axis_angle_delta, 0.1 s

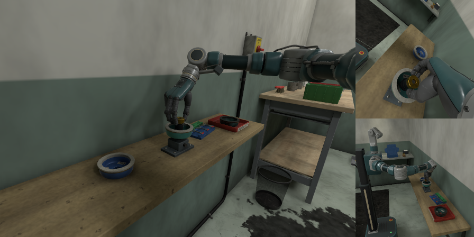R 566 -201 967, -2 -1 -100, 1 100 -1, 37, tips 15 21 125, 24 73 125, 6 72 125, -10 40 66, -22 39 59. Base. Camera 166 260 1165, 63 -71 -31, -74 -67 5

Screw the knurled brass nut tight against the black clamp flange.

position: 0.0 0.2 0.1; rotation: 0.02 0.00 1.00 23.5; gripper: 3.6; thumb: 0.0 0.0 0.0; middle: 0.0 0.0 0.0; ring: 0.0 0.0 0.0; little: 0.1 0.0 -0.1
base: 0.0 0.0 0.0
